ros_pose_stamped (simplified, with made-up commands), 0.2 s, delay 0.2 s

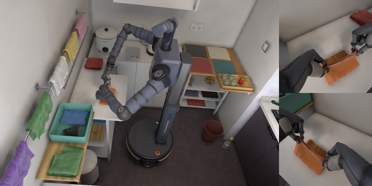R 468 -69 93, -41 37 -83, 91 22 -36, 0, tips 15 38 125, 17 52 126, 6 45 63, -10 43 56, -22 42 51. L 479 72 94, -40 -38 -83, -92 18 36, 0, tips 15 -40 125, 16 -53 126, 6 -45 63, -10 -43 56, -22 -42 51. Base. Camera 253 1202 1370, -4 -69 -73, -99 -5 9
right_pose: {position: {x: 0.4676, y: -0.0687, z: 0.0926}, orientation: {x: -0.626, y: -0.724, z: -0.004, w: 0.289}}
right_gripper: {position: 0.0000}
right_thumb: {thumb_x: 0.0145, thumb_y: 0.0382, thumb_z: 0.1250}
right_index: {index_x: 0.0167, index_y: 0.0524, index_z: 0.1259}
right_middle: {middle_x: 0.0061, middle_y: 0.0449, middle_z: 0.0630}
right_ring: {ring_x: -0.0100, ring_y: 0.0426, ring_z: 0.0560}
right_little: {little_x: -0.0218, little_y: 0.0419, little_z: 0.0510}
left_pose: {position: {x: 0.4789, y: 0.0719, z: 0.0936}, orientation: {x: 0.640, y: -0.713, z: 0.008, w: 0.288}}
left_gripper: {position: 0.0000}
left_thumb: {thumb_x: 0.0151, thumb_y: -0.0399, thumb_z: 0.1249}
left_index: {index_x: 0.0163, index_y: -0.0531, index_z: 0.1261}
left_middle: {middle_x: 0.0065, middle_y: -0.0451, middle_z: 0.0626}
left_ring: {ring_x: -0.0099, ring_y: -0.0433, ring_z: 0.0558}
left_little: {little_x: -0.0218, little_y: -0.0417, little_z: 0.0510}
base: {forward: 0.0000, left: 0.0000, turn_left: 0.000}

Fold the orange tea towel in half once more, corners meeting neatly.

right_pose: {position: {x: 0.4856, y: -0.0679, z: 0.0709}, orientation: {x: -0.626, y: -0.704, z: 0.042, w: 0.333}}
right_thumb: {thumb_x: 0.0180, thumb_y: 0.0626, thumb_z: 0.1151}
right_index: {index_x: 0.0212, index_y: 0.0285, index_z: 0.1150}
right_middle: {middle_x: 0.0061, middle_y: 0.0444, middle_z: 0.0633}
right_ring: {ring_x: -0.0101, ring_y: 0.0428, ring_z: 0.0557}
right_little: {little_x: -0.0212, little_y: 0.0415, little_z: 0.0513}
left_pose: {position: {x: 0.4970, y: 0.0728, z: 0.0711}, orientation: {x: 0.640, y: -0.689, z: -0.030, w: 0.338}}
left_thumb: {thumb_x: 0.0177, thumb_y: -0.0640, thumb_z: 0.1146}
left_index: {index_x: 0.0213, index_y: -0.0286, index_z: 0.1152}
left_middle: {middle_x: 0.0065, middle_y: -0.0448, middle_z: 0.0632}
left_ring: {ring_x: -0.0100, ring_y: -0.0428, ring_z: 0.0558}
left_little: {little_x: -0.0213, little_y: -0.0413, little_z: 0.0510}
base: {forward: 0.0001, left: 0.0000, turn_left: 0.000}
